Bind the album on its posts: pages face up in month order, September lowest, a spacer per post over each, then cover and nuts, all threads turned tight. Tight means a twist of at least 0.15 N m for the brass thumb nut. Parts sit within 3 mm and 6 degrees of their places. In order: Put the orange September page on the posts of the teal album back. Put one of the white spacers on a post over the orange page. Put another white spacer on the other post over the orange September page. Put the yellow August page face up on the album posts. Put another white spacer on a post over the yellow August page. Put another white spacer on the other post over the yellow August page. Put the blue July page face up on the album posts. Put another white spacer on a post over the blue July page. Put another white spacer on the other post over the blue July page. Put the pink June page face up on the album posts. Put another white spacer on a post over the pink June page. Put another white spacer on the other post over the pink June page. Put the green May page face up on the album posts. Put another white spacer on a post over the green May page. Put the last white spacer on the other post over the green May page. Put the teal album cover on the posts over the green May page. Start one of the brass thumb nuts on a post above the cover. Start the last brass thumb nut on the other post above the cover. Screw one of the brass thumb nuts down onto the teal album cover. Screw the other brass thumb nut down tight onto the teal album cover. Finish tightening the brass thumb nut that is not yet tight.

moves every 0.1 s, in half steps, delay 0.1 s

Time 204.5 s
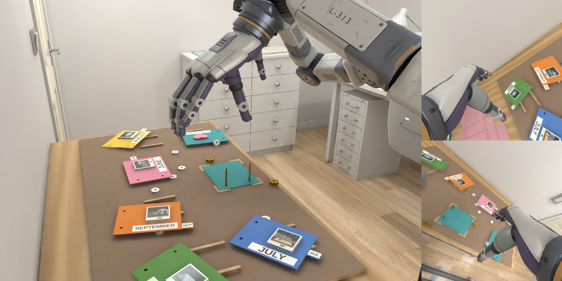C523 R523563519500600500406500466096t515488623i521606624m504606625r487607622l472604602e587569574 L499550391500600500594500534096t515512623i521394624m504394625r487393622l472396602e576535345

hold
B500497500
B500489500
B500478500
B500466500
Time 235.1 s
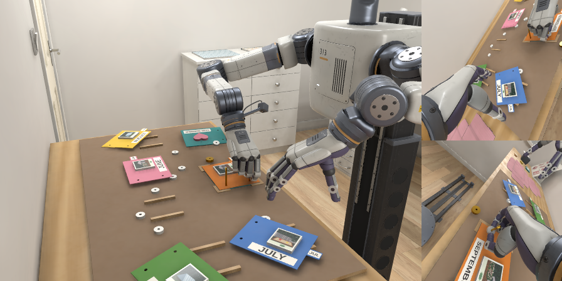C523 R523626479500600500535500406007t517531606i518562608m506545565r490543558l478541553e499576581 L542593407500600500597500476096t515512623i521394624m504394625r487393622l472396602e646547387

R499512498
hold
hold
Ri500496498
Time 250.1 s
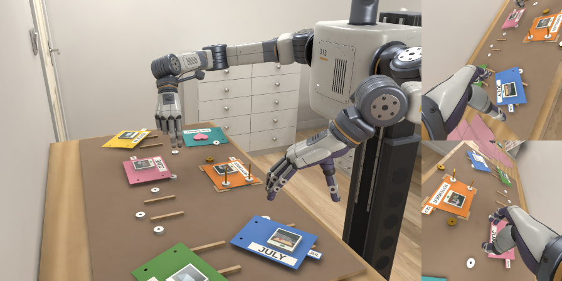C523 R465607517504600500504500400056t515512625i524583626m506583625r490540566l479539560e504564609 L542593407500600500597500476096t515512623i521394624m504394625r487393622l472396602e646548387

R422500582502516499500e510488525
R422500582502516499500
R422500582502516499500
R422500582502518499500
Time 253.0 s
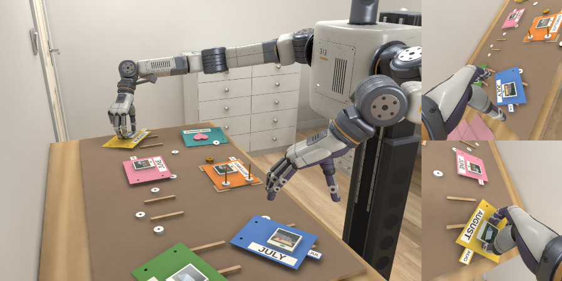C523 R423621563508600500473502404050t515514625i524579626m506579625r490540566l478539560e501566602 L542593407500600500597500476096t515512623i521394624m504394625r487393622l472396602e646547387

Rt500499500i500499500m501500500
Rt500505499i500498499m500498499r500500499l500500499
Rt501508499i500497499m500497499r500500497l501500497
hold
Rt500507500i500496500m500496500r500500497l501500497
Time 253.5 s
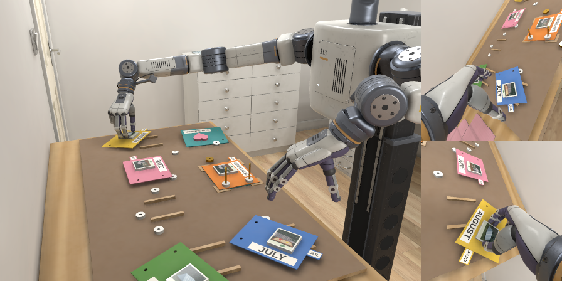C523 R423621563508600500473502404043t515519624i524577625m506577625r490540564l479539557e501566602 L542593407500600500597500476096t515512623i521394624m504394625r487393622l472396602e646547387

Ri500496500m500496500r500501498l500501498
Rt500506499i500496500m500496500r500501498
Rt500507499i500496500m500495500r500501498l500501498
R500502500t501508499i500496500m500495499r500501497
R500492500t501510499m500494499l500501498
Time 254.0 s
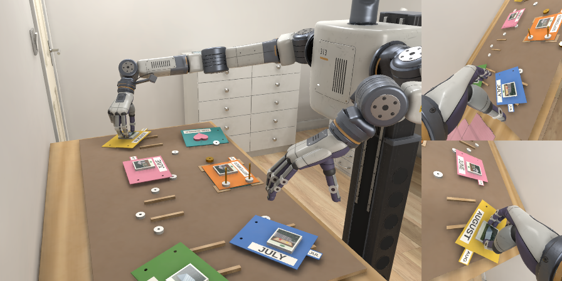C523 R423621563508600500473502404039t515520624i524573625m506575625r490541560l479540555e501566602 L542593407500600500597500476096t515512623i521394624m504394625r487393622l472396602e646547387

R502480499t501511498i499496499r500501498l500501498
R514468486500496500500t501512497i499495499m500493498r500501498
R533464468500490500500t501513497r500501498l500500498e513486533
R557466449498486501500e519490546
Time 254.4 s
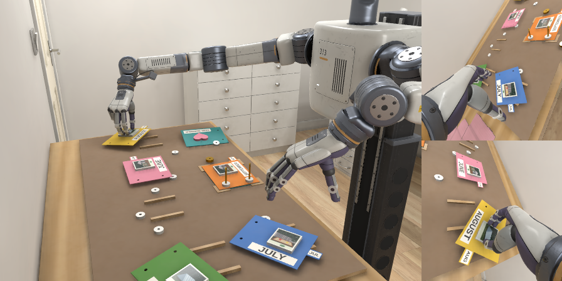C523 R426615560508600501476503403039t515520624i524573625m507575625r490543558l478541553e503564606 L542593407500600500597500476096t515512623i521394624m504394625r487393622l472396602e646547387

R574472436498482501500e522494547
R583478428498480501500r499500499l500501499e521498539
R582478427497480502500e514498527
R584478425497478502500e508498517
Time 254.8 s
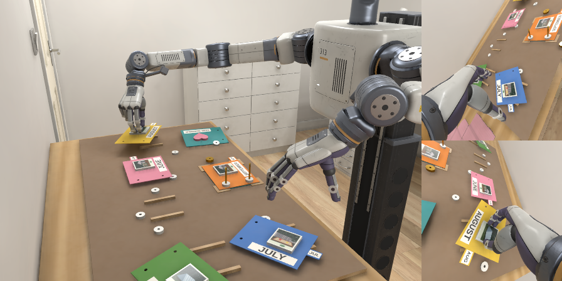C523 R440610548506600501487502401038t514521624i524573625m507575625r490543557l478542551e506563615 L542593407500600500597500476096t515512623i521394624m504394625r487393622l472396602e646547387

R582480427498478501500e502496506
R582480427498478501500
R582480427498480501500
R582480427497480502500
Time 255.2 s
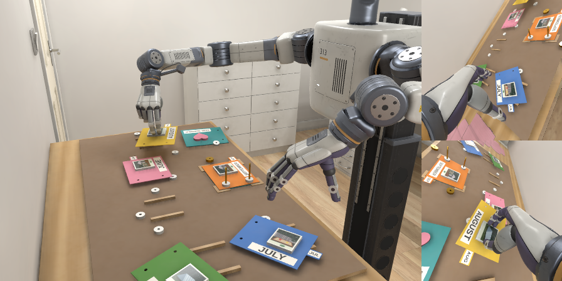C523 R458606532504600501503501400038t514521624i524573625m507575625r489543557l478542551e507562615 L542593407500600500597500476096t515512623i521394624m504394625r487393622l472396602e646547387

R584478425497478502500
R582480427498478501500
R581480428498480501500e483492470
R582480427500480503500
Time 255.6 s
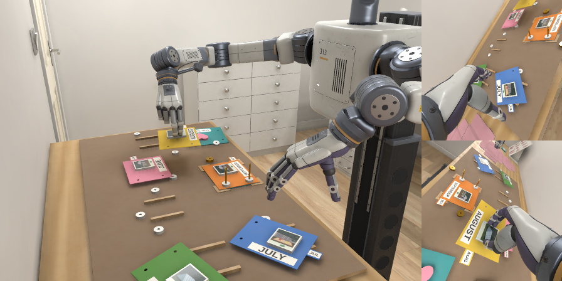C523 R475602517502600500518500402038t514521624i524573625m507575625r489543557l478542551e504562610 L542593407500600500597500476096t515512623i521394624m504394625r487393622l472396602e646547387

R582482429500480503500
R574490436498482501500
R558500448500486500500
R536512468500490500500
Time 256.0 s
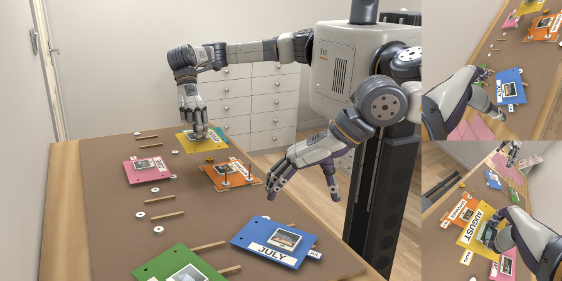C523 R491599502500600500532500405038t514521624i524573625m507575625r489543557l478542551e500562601 L542593407500600500597500476096t515512623i521394624m504394625r487393622l472396602e646547387

R517520486
R505516496
hold
hold
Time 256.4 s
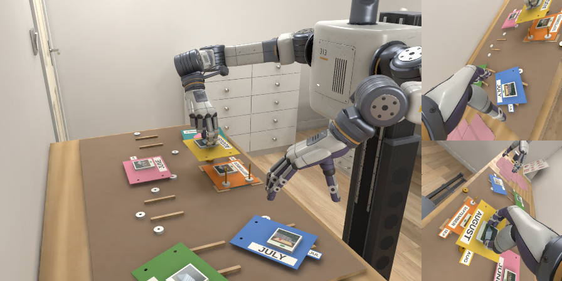C523 R495602499500600500535500406038t514521624i524573625m507575625r489543557l478542551e500564600 L542593407500600500597500476096t515512623i521394624m504394625r487393622l472396602e646547387

hold
R500500500
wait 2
R519500495
R540502489e499496498
R552502484497502500500e499496498
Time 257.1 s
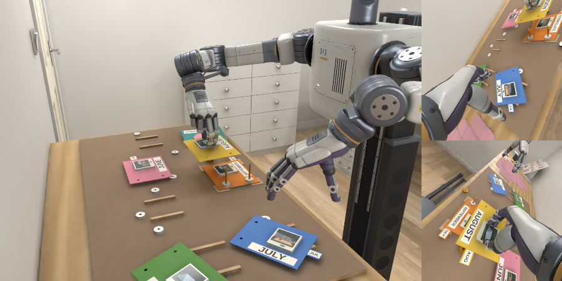C523 R497602499500600500534500406038t514521624i524573625m507575625r489543557l478542551e500564600 L542593407500600500597500476096t515512623i521394624m504394625r487393622l472396602e646547387

R552502484
R542510489
R531518491500502500500
R516520495
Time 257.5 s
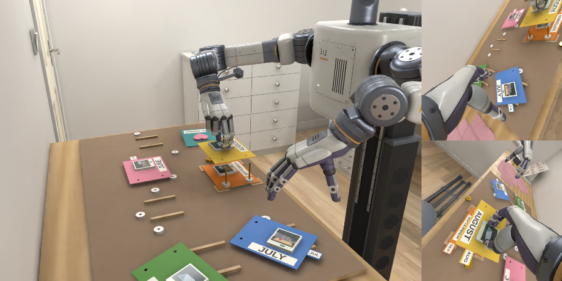C523 R507604496500600499533499406038t514521624i524573625m507575625r489543557l478542551e500564599 L542593407500600500597500476096t515512623i521394624m504394625r487393622l472396602e646548387

R506516498
hold
hold
hold
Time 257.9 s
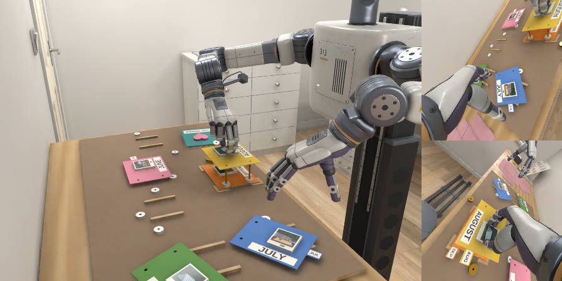C523 R508606495500600499533499406038t514521624i524573625m507575625r489543557l478542551e500565599 L542593407500600500597500476096t515512623i521394624m504394625r487393622l472396602e646548387

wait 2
R500504500
R500506500
R500506500
R500506500
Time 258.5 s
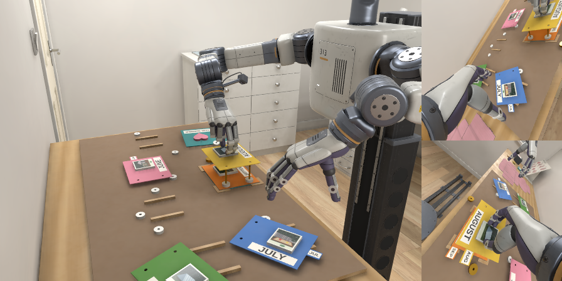C523 R508607495500600499533499406038t514521624i524573625m507575625r489543557l478542551e500566599 L542593407500600500597500476096t515512623i521394624m504394625r487393622l472396602e646548387

R500506500
R500506500
hold
hold
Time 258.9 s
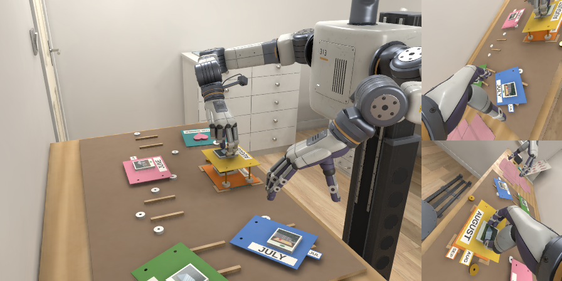C523 R508608495500600499533499406038t514521624i524573625m507575625r489543557l478542551e500566599 L542593407500600500597500476096t515512623i521394624m504394625r487393622l472396602e646548387

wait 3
R500508500
R500518500
R500524500
R500524500
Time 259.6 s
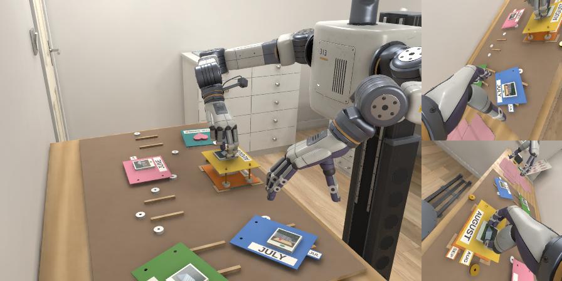C523 R508611495500600499533499406038t514521624i523573625m507575625r489543557l478542551e501568599 L542593407500600500597500476096t515512623i521394624m504394625r487393622l472396602e646548387

R500524500
R500522500
R500522500
R500522500
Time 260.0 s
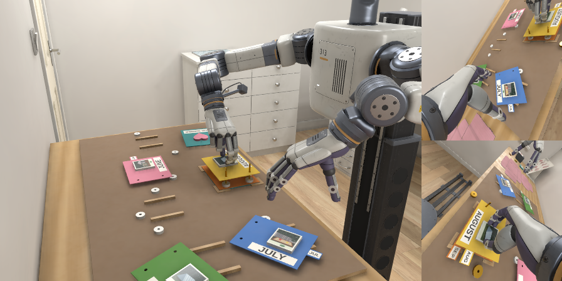C523 R508616495500600499533499406038t514521624i523573625m507575625r489543557l478542551e501570599 L542593407500600500597500476096t515512623i521394624m504394625r487393622l472396602e646548387

R500518500
R500512500
R500506500
hold
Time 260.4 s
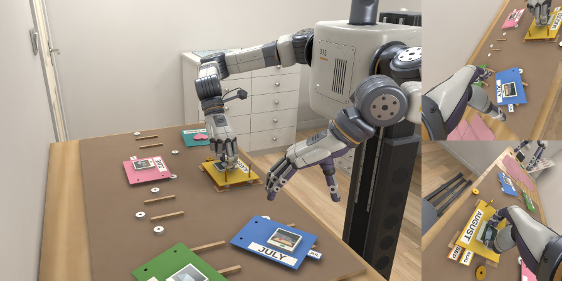C523 R508619495500600499533499406038t514521624i523573625m507575625r489543557l478542551e502572599 L542593407500600500597500476096t515512623i521394624m504394625r487393622l472396602e646548387

Rt501508499i500498500m499495499r500500501l501499501
Rt501499500i500504500m500501499r501499504l501498505
Rt501493500i500507500m500505500r501498508
Rt501491500i500508500m500506500
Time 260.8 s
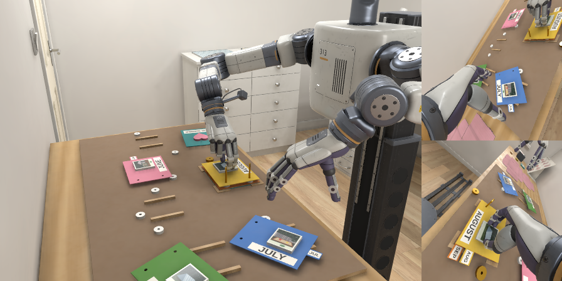C523 R508619495500600499533499406042t515519624i524576625m506577625r490541561l478540555e502572599 L542593407500600500597500476096t515512623i521394624m504394625r487393622l472396602e646548387

Rt500492500r500499505l500500502
Rt500497500i500502500m500502500l500500502
hold
Rl500500502
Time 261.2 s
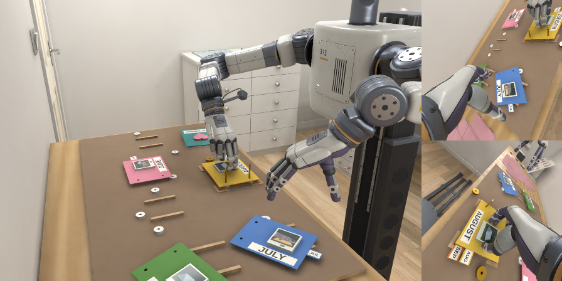C523 R508619495500600499533499406054t515512624i524581625m506581625r490540566l478540559e502572599 L542593407500600500597500476096t515512623i521394624m504394625r487393622l472396602e646548387

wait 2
R500486500t500498500i500503500m500502500l501499501
R500468500
R500454500i500502500e493472498
R500450500
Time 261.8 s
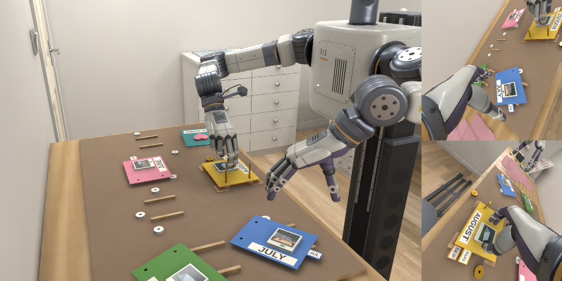C523 R508613495500600499533499406057t515511624i524583625m506583625r490540566l479539559e501569599 L542593407500600500597500476096t515512623i521394624m504394625r487393622l472396602e646547387

R500458500
R500472500
R500486500
hold
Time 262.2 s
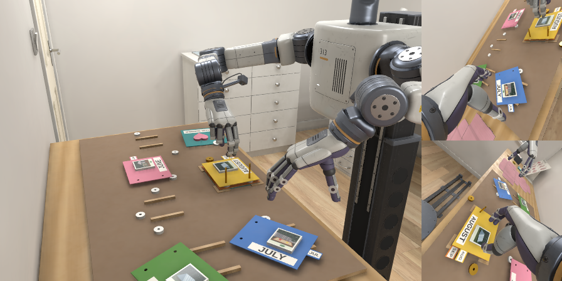C523 R508607495500600499533499406058t515511624i524583625m506583625r490540566l479539559e500566599 L542593407500600500597500476096t515512623i521394624m504394625r487393622l472396602e646547387

hold
R500500500
hold
Rt500497501i499503501m499495499
Rt500490501i497511501m499482489
Rt500483500i494517500m499464468
Rt500482498i494517498m500468460
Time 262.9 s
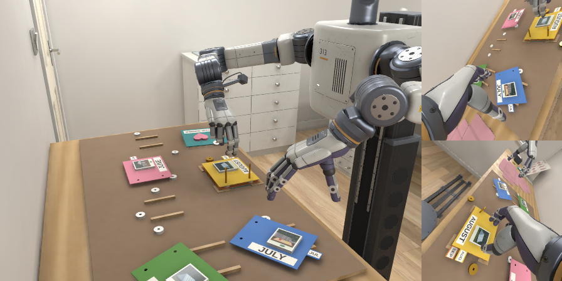C523 R508607495500600499533499406063t515501625i520595626m505561612r490540566l479539559e500566599 L542593407500600500597500476096t515512623i521394624m504394625r487393622l472396602e646547387

Rt500487498i495511497m501482464
Ri497504498m501495480
hold
Rm500500497
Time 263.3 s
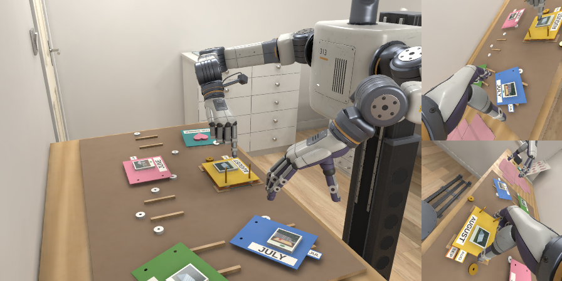C523 R508607495500600499533499406070t515488623i515603625m506544576r490540566l479539559e500566599 L542593407500600500597500476096t515512623i521394624m504394625r487393622l472396602e646547387

R497500502t500505501i500495500
R480502516t500511501i500489500
R456506535t500514501
R434512552t500512497i500495498
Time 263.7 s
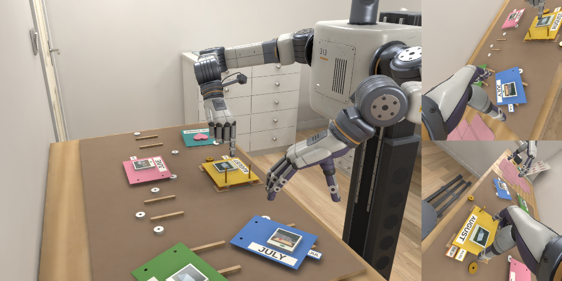C523 R504607499500600499533499406054t515498624i515590626m506544575r490540566l479539559e501566602 L542593407500600500597500476096t515512623i521394624m504394625r487393622l472396602e646547387

R419514565t500511492i500492488
R413514570500498500500t501513483i501488482
R409514572i501490484e515494534
R413516570503498500500t500511490i501491492
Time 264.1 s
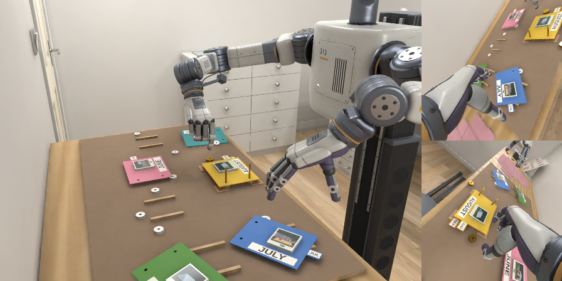C523 R488610511500600499534499406033t517513613i516579611m506544575r490540566l479539559e505566611 L542593407500600500597500476096t515512623i521394624m504394625r487393622l472396602e646547387

R411516568t499501499i499501501
R422520562t500505499i500497499m500500498r500500499l500500499
R433526554t501504499i501496499m500500499r500500501l500500501
R458530534t501502499i501496499m500500501l500500501
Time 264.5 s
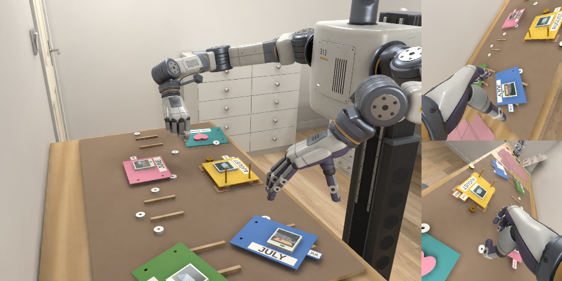C523 R471614525500600500534499406025t516519607i516575608m506544573r490540565l479539559e506567613 L542593407500600500597500476096t515512623i521394624m504394625r487393622l472396602e646547387

R480528513t500500499i500499500m500500501r499500500l500500501
R495518504t500504499i500496499m500500498r500500498l500500498
R498506501t500499500i500499500m500500499r500500499l500500499
Rt500503499i501495499m500500499r500500499l500500499
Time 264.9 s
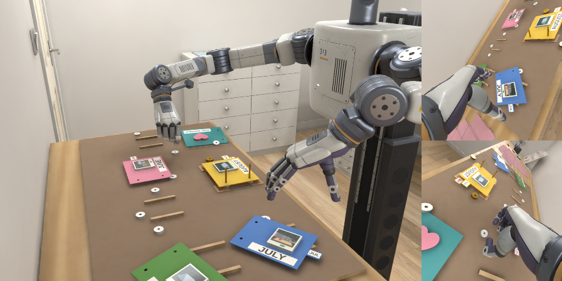C523 R467619528500600500534500406019t516523606i517570607m506544573r490540565l479539559e507569613 L542593407500600500597500476096t515512623i521394624m504394625r487393622l472396602e646547387

R500500500t500500501i500501501m500500502r500500501l500500501
Rt500501500
Rm500500501
hold
